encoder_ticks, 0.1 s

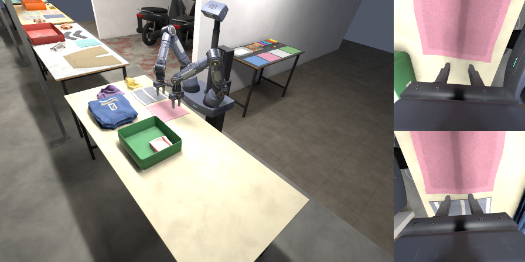R joints 0 22 16 119 -34 50 -50, 375 -159 110, 0 0 -100, 100 0 0, 43. L joints -16 31 14 113 -32 52 -37, 376 59 110, 0 0 -100, -100 0 0, 44. Torso joints 486. Base. Camera 1208 1187 1045, -53 -55 -64, -76 64 8
2048,2296,2231,3405,1663,2621,1476,43,1865,2397,2213,3339,1680,2636,1626,44,486,0,0,2048

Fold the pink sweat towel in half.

2045,2297,2231,3404,1661,2623,1480,43,1868,2395,2213,3341,1681,2635,1623,44,486,0,-11,2048
